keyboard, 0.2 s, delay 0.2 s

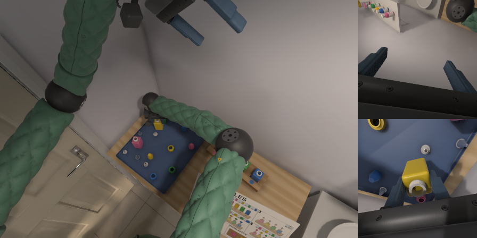R -185 1042 574, 0 100 1, -100 0 5, 43. L 48 256 322, 72 67 -18, -48 68 55, 110. Base. Camera 1169, -5 87 49, 100 6 0

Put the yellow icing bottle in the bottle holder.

R> d44 s20 e4 x11
